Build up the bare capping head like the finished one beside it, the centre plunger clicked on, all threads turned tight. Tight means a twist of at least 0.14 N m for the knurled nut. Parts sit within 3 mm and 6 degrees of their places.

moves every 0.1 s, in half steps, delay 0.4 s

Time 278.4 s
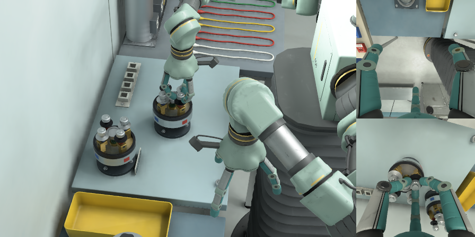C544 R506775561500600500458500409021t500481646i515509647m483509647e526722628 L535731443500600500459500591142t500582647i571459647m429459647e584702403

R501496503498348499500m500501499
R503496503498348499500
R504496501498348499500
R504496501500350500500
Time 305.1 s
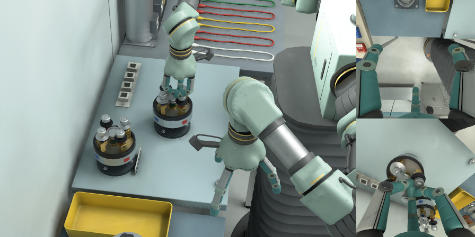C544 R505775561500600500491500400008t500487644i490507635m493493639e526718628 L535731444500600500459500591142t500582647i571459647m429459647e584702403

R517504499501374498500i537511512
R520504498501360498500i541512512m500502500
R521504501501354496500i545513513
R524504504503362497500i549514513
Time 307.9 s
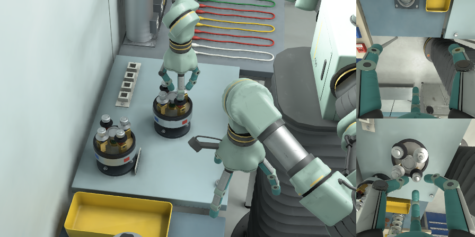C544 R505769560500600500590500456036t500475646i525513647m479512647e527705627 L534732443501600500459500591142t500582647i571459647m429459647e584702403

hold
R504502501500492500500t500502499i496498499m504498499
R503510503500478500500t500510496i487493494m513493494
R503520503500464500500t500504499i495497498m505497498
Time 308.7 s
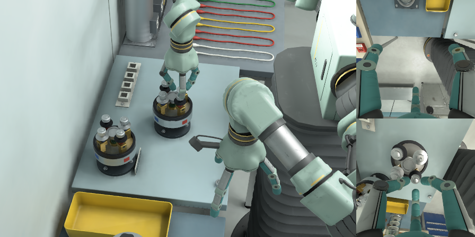C544 R505770561500600500592500462020t500480644i515509644m485508644e527705628 L535731443500600500459500591142t500582647i571459647m429459647e584701403

R503518503500482500500i510505505m490506505
Ri511506506m489507506
Ri513506507m487508507
R503518503i515507507m485509507
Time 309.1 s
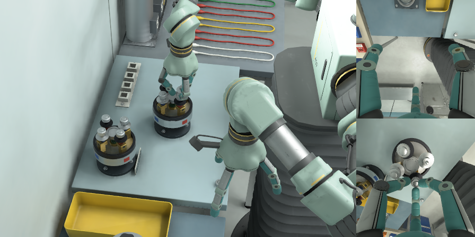C544 R505773561500600500599500484018t500478646i512508642m488507642e527706627 L535731443500600500459500591142t500582647i571459647m429459647e584701403

Ri516507507m484510507
Ri518507508m482511508
Ri519507508m483510507
Rt500501500i515507508m503498499
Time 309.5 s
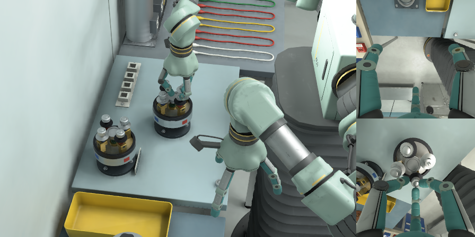C544 R505773561500600500599500490019t500477646i512509642m488507643e527706627 L535731443500600500459500591142t500582647i571459647m429459647e583701403

Rt500504500i505502505m512493497
Ri503502504
Rt500504500i502502504m508495498
Rt500504500i503502505m506496499
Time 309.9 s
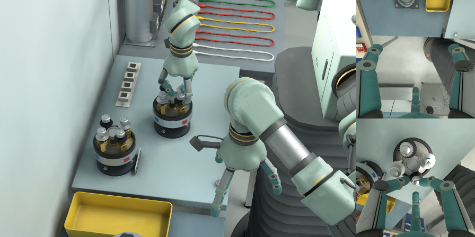C544 R505773561500600500600500490033t500477646i515508643m472517650e527706627 L535731443500600500459500591142t500582647i571459647m429459647e583701403

Rt500504500m505496499
R502516501498502499500t500501500i508504505m502499499
R502516501498506499500t500505497i502501502m507496496
R501518503498508499500
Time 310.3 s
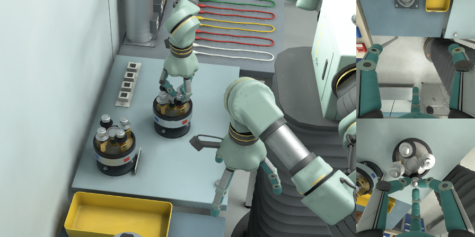C544 R505773561500600501599500490018t500481646i511507641m483510647e527706627 L535731444500600500459500591142t500582647i571459647m429459647e583701403

R501516503500518500500t500506498i500500503m508495497
R503516503500528500500m507495497
R503514503500556500500
R503516503500586500500
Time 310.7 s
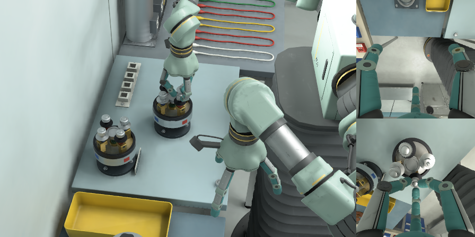C544 R505773561500600500599500489016t500482646i512507641m486509646e527706627 L535731443500600500459500591142t500582647i571459647m429459647e583701403

R503514505500586500500
R505516504500560500500
hold
R505516504
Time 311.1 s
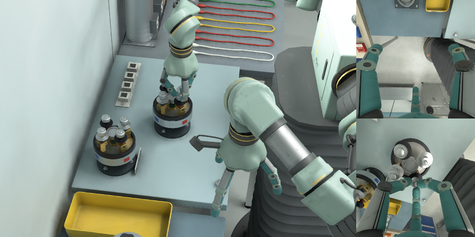C544 R505773561500600500596500471013t500483646i510505641m487510646e527707627 L535731443500600500459500591142t500582647i571459647m429459647e583701403

hold
hold
R503508505t500503499i500502502m502496499
R503502505t500501500i500500501m501499500
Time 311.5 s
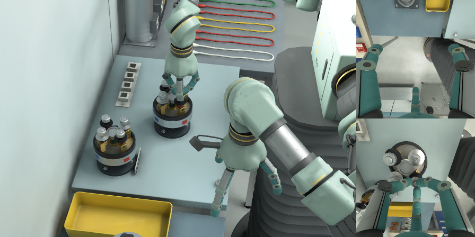C544 R505773561500600500582500442013t500483646i511504641m489510646e526709628 L535731443500600500459500591142t500582647i571459647m429459647e583701403

R503496505500496500500t500499500i501500500m499500500
R503494503500488500500t500497500i502501500m498501500
R503492503500470500500t500496500i503502500m496501500
R504492501500450500500t500494500i506504501m493503500
R504492501500434500500t500493500i508506503m490503500
R504496501500428500500i507506504
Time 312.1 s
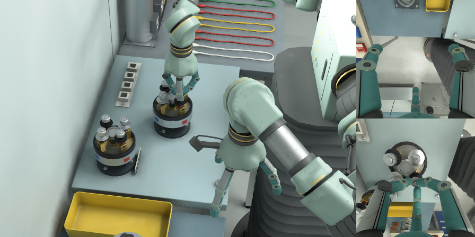C544 R505773561500600500582500442014t500482647i511504641m489511646e526709628 L535731443500600500459500591142t500582647i571459647m429459647e583701403

R502496501500442500500i506505504m494501501
R501498503500460500500i504504503
hold
hold
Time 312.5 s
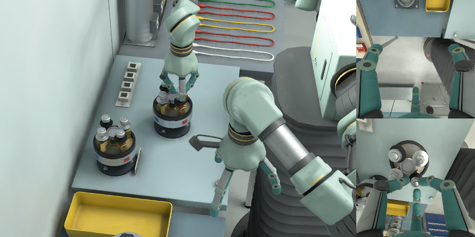C544 R505772561500600500591500458023t500477647i515506642m485512646e527707628 L535731444500600500459500591142t500582647i571459647m429459647e584701403

R501498503497498501500
hold
R502498501
R504498501500500500500
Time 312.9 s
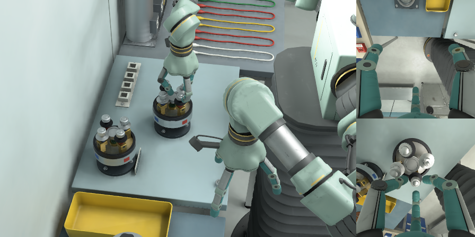C544 R505772561501600501599500489037t500473647i523512646m477514647e527705627 L535731443500600500459500591142t500582647i571459647m429459647e584701403

R504498501500480500500
R504498501500442500500
R501498503500406500500
R501498503500382500500
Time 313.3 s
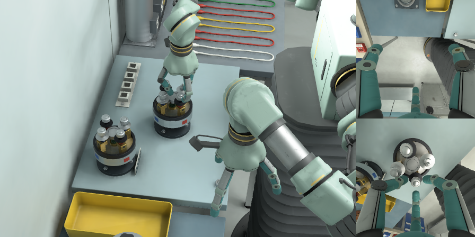C544 R505772561500600500599500490037t500473647i523513647m477514647e527705628 L535731443500600500459500591142t500582647i571459647m429459647e584701403

R501502503500380500500
R503506503500390500500
R503510503500416500500
R503512503500444500500
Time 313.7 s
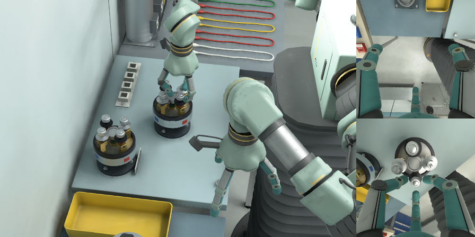C544 R505772561500600500599500514037t500473647i523513647m477514647e527704627 L535731443500600500459500591142t500582647i571459647m429459647e584701403

R502512501500470500500
R502508501
hold
hold
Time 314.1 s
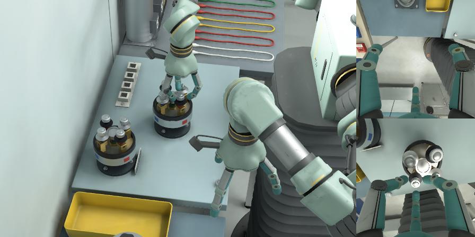C544 R505773561500600500573499569037t500473647i523513647m477514647e527701627 L535731443500600500459500591142t500582647i571459647m429459647e584701403

R503500503
hold
hold
hold
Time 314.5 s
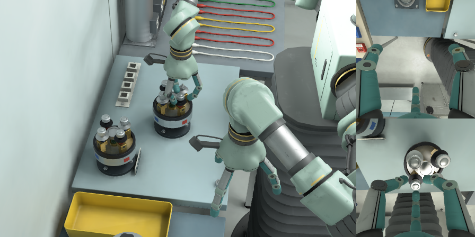C544 R505775561501600501563499578037t500473647i523513647m477514647e527701626 L535731443500600500459500591142t500582647i571459647m429459647e584701403

Rt500504500i496498500m503497500
Rt500505500m504497500
Rt500505500i496498500m504497500
R502496501499502502500t500505500i496498500m505497500
Rt500505500i496498500m504497500
Rt500505500i496498500m505497500
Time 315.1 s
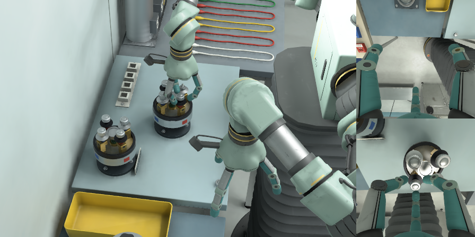C544 R505775561501600501563499578037t500473647i523513647m477514647e527702626 L535731443500600500459500591142t500582647i571459647m429459647e584701403

R503498503498502499500t500505500i495497500m505497500
Rt500501499i499499499m502499499
R503498503500504500500t500509495i488493493m512493493
R501498503500508500500t500518490i478487486m522487485
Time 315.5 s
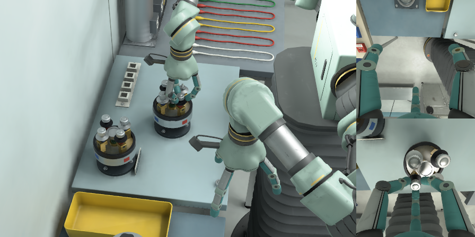C544 R505775561500600500564500577024t500481647i518510647m483510647e527702626 L535731443500600500459500591142t500582647i571459647m429459647e584701403

R502498501500520500500t500523487i472484480m528484479
R502496501500534500500m527484480
R502496501500562500500
R501496503500580500500m526484481
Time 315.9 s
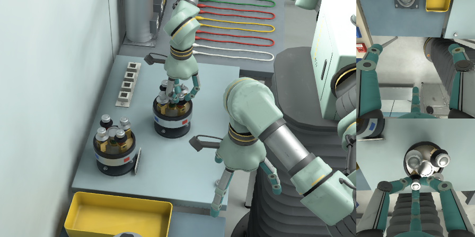C544 R505775561500600500564500576020t500482646i516509646m485509647e527702627 L535731443500600500459500591142t500582647i571459647m429459647e584701403

R501496503500570500500i472486481
Ri471489481m523481482
hold
Ri468492481m519478483
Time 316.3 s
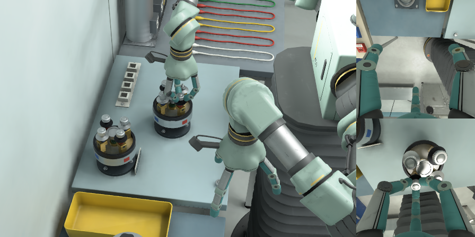C544 R505775561500600500576500565017t500484646i515507646m487509646e527703627 L535731443500600500459500591142t500582647i571459647m429459647e584701403

hold
Ri468494481m519476483
R503496503500508500500
R503496503500518500500i467495480m518475482
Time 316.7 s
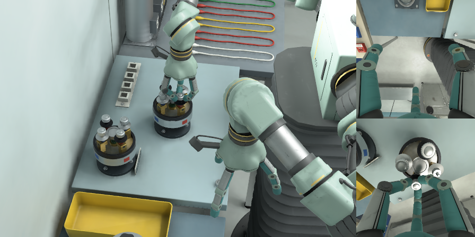C544 R505775561501600500592500539017t500484646i518504646m490512645e527704627 L535731443500600500459500591142t500582647i571459647m429459647e584701403

R503496503500522500500
R503496505500518500500
Rt501521488i469497482m520472480
hold
Rt501522488i471499484m520471480
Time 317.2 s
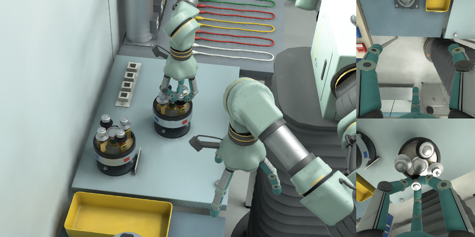C544 R505775561501600500594500535017t500484646i517504645m489512646e527705627 L535731443500600500459500591142t500582647i571459647m429459647e584701403

hold
R503496499500504500500t501522487i470500483m519470479
R503496499500516500500
R503496499499530502500
R503496499499528502500t501522488i470501484m519468479
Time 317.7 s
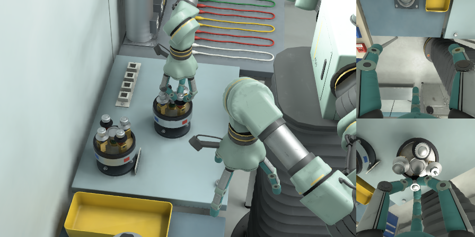C544 R505775561501600500596499529016t500484646i514503645m487512646e527705627 L535731444500600500459500591142t500582647i571459647m429459647e584702403

hold
Rt501522488i470503484m518467478
R503496499500504500500t501522487i470504484m518466478
Rt501522487
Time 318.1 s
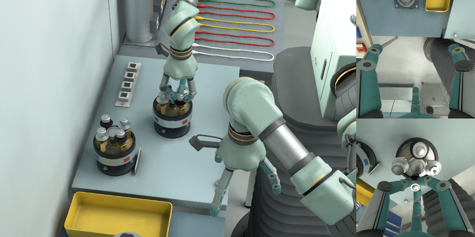C544 R505775561500600500598500521016t500484645i514503645m487513646e527705627 L535731444500600500459500591142t500582647i571459647m429459647e584702403

Rt501522487i469505484
Rt501512495i484498493m513483490
R503494499t500501500i500499500m501500500
Rt500498500i501501500m499500500
R504492501t500497500i501503500m496500500
R504482501t500497499i501504499m495500500
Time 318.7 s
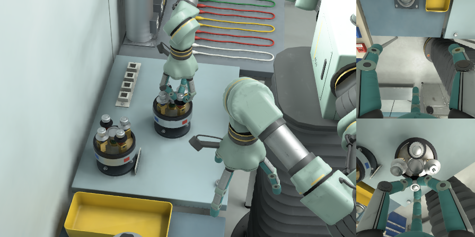C544 R505775561500600500599500517016t500484646i514504645m487513646e527706627 L535731444500600500459500591142t500582647i571459647m429459647e584702403

R504460499500500500500t500493500i506507500m491501500
R511444485500488500500t500493500i507508501m492500500
R525440462500472500500i505506501
R541458436500454500500i502504501m497499500
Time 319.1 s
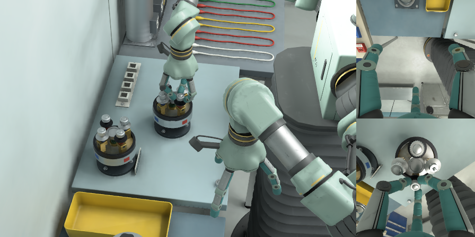C544 R505775561500600500599500516022t500481646i517504645m486515646e527705627 L535731443500600500459500591142t500582647i571459647m429459647e584702403

R554486415500440500500
R560518402500430500500m499499500
R562542397500426500500
R562558398500428500500
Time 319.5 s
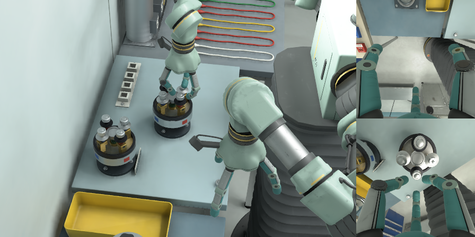C544 R507767557500600500597500524036t500474646i523511646m478515646e527701626 L535731444500600500459500591142t500582647i571459647m429459647e584701403

R561568400500430500500
R560574404498432499500i500501500
R559578406498432499500
R556582409497434501500
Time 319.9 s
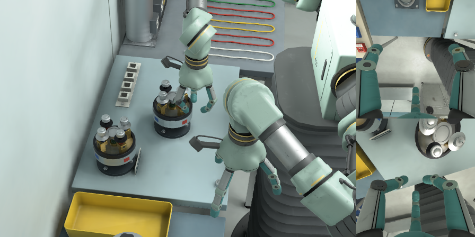C544 R515769544500600500584499554037t500473646i523513646m477514646e524699613 L535731443500600500459500591142t500582647i571459647m429459647e584701403

R555588413497438501500
R550586422497444501500
R541580436500454500500
R530566455500466500500
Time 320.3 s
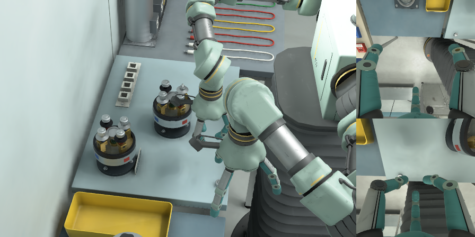C544 R524780527501600501557499582037t500473646i523513646m477514646e522706596 L535731443500600500459500591142t500582647i571459647m429459647e583701403

R519552475
R510538491
R504526499
R501514503
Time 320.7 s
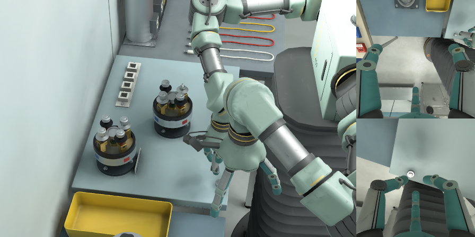C544 R533796513500600501525499597037t500473646i523513646m477514646e523715581 L535731443500600500459500591142t500582647i571459647m429459647e583701403

hold
hold
hold
R499516502t500503500i497498500m503498500e502526501
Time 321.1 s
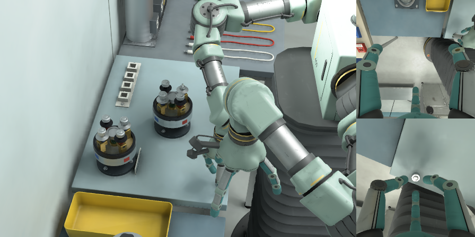C544 R534803510500600500519499598037t500473646i523514646m477514646e524720576 L535731443500600500459500591142t500582647i571459647m429459647e583701403

R497534501m504498500e504536495
R497540501t500504500i496498500m504498500
R498530499t500504500i496498500m504498500
R502516501i496498500m504498500
Rt500504500i496498500m504498500
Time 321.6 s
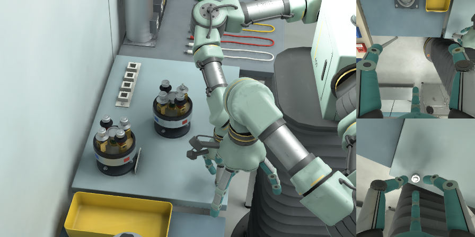C544 R534804510500600500520500598037t500474646i522513646m477513646e524721576 L535731443500600500459500591142t500582647i571459647m429459647e583701403

Ri496497500m504497500
R501498503t500504500m504497500
Rt500504500i501500500m499500500
Rt500503498i495497497m505497497
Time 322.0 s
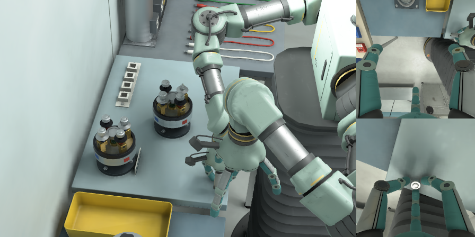C544 R533810510500600500520499598026t500479646i518511646m482511646e524726575 L535731443500600500459500591142t500582647i571459647m429459647e583701403

Rt500507496i488494494m512493494
Rt500511494i483490490m517490490
R504492501i484491491m516491491
R504486501m515492492
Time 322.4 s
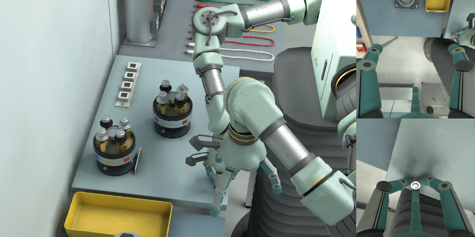C544 R534810510500600500520500598021t500482647i516509647m484509647e524726575 L535731443500600500459500591142t500582647i571459647m429459647e583701403

R499468508500492500500i485493492
R493448521500480500500
R483426543500460500500
R476414564500442500500
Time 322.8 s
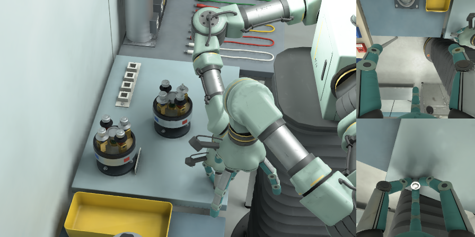C544 R533810510500600500520500598018t500483645i515508646m486508646e524726576 L535731443501600500459500591142t500582647i571459647m429459647e583701403

R469410580498426499500
R466412590498416499500
R462416593500410500500
R462418595500408500500
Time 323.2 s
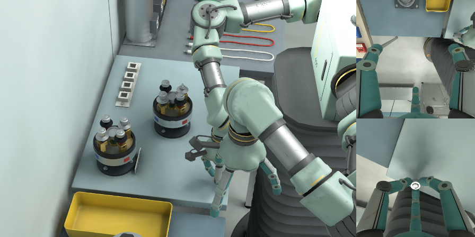C544 R532804513500600500511500599018t500483645i515508646m486508646e523721578 L535731443500600500459500591142t500582647i571459647m429459647e583701403

R461422597500408500500
R461426597500408500500
R462428599500406500500
R460432599500404500500
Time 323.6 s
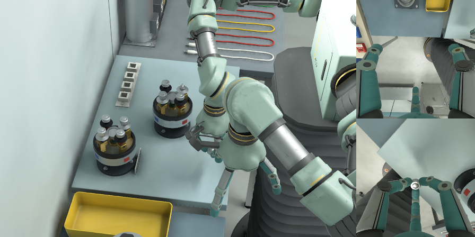C544 R527790526500600500468500595018t500483645i515508646m486509646e522706592 L535731444500600500459500591142t500582647i571459647m429459647e583701403

R460434600500404500500
R460438600500404500500
R460444600500402500500
R460450600502402501500
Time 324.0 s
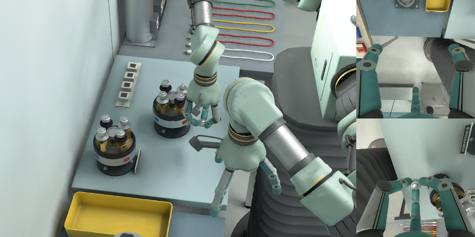C544 R520778541500600500425500567018t500483645i515508646m486509646e524694607 L535731443500600500459500591142t500582647i571459647m429459647e583701403

R462464595502408501500
R467482584500418500500
R476506564500438500500
R487522540500462500500i484494492m514492492
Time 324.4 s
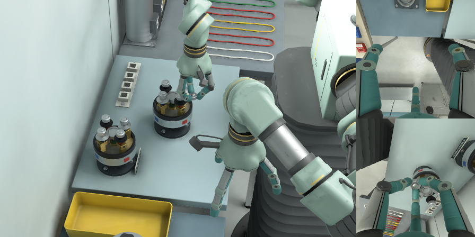C544 R513768557500600499402500519018t500483645i515508646m486509646e530686622 L535731443500600500459500591142t500582647i571459647m429459647e584701403

R496528520
R500524506
R502516501
hold
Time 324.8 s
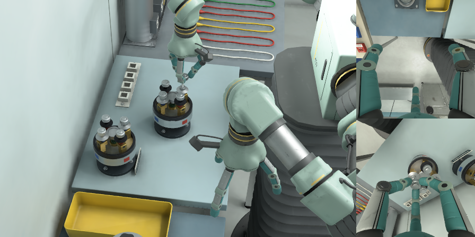C544 R507764571500600500404500473018t500483645i515508646m486509646e535683633 L535731444500600500459500591142t500582647i571459647m429459647e584701403

hold
hold
hold
R505504504
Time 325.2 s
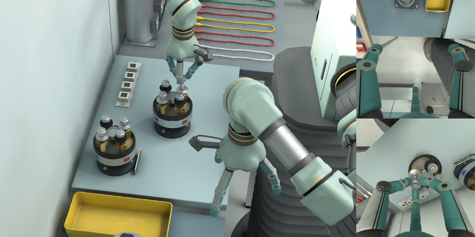C544 R506768573500600500406500465018t500483645i515509646m485508646e534686634 L535731443500600500459500591142t500582647i571459647m429459647e584702403

R507510504
R506516506
R505514504
R503514503
R501512503
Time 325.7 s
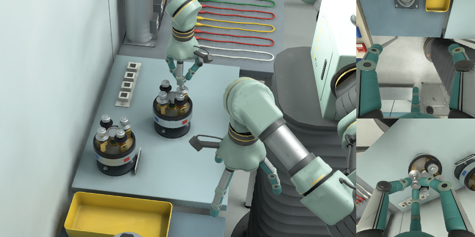C544 R506769573500600500406500466018t500483645i515509646m485508646e534686634 L535731443500600500459500591142t500582647i571459647m429459647e584702403

hold
R502504501
hold
R504498501
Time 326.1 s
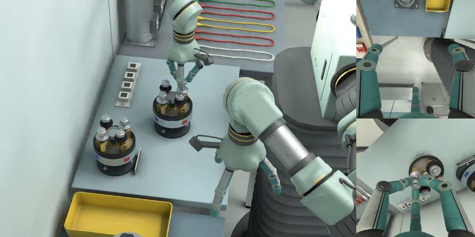C544 R507771574500600500406500466018t500483645i515509646m485508646e534688634 L535731443500600500459500591142t500582647i571459647m429459647e584702403

hold
hold
R501500503
R501502503
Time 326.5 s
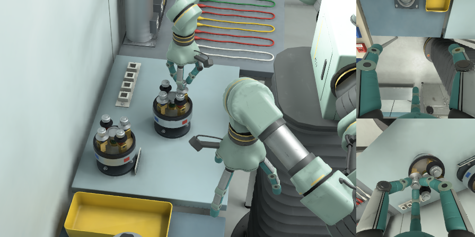C544 R507773574500600500406500466018t500483645i515509646m485508646e533689634 L535731443500600500459500591142t500582647i571459647m429459647e584702403

R501504503500510500500
R504502501500528500500
R504498501500568500500
R503498503500608500500
R503498503500640500500
R503498503500652500500
